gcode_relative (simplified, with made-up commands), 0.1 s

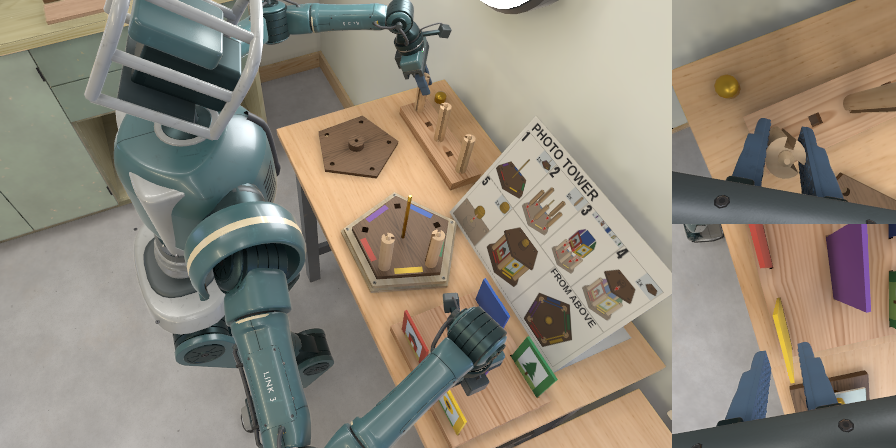R 305 -464 169, 4 1 -100, 100 1 4, 26. L 629 241 114, 34 -23 -91, -57 -82 -1, 26. Base. Camera 24 -649 1052, 20 52 -83, 93 -38 -1

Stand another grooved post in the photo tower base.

T2 G91 G1 X-3.3 Y-3.1 Z10.6 A0.0 B0.1 C0.5 S0.9
